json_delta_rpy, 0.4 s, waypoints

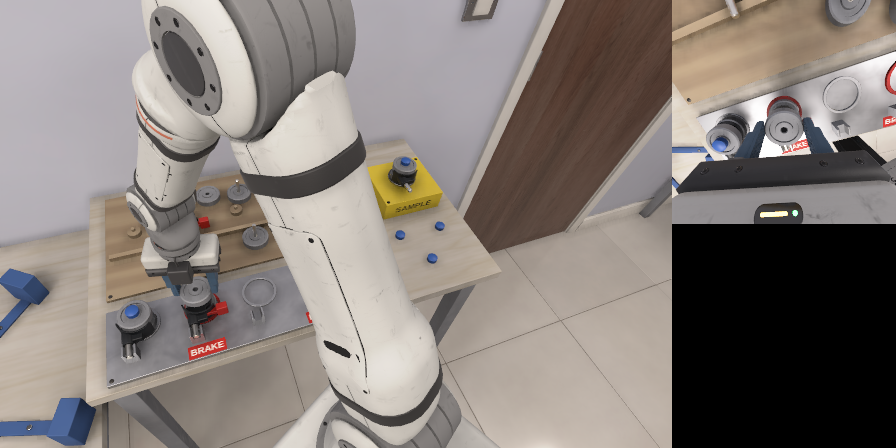R 459 14 960, -1 0 -100, -66 -75 0, 55. Base. Camera 50 155 1594, 39 -52 -76, -74 -66 6

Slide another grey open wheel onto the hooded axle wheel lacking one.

{"arm": {"position": {"x": 0.2, "y": 0.2, "z": -1.5}, "rotation": {"roll": 0.0, "pitch": -0.1, "yaw": 0.0}, "grip": 0.39}}
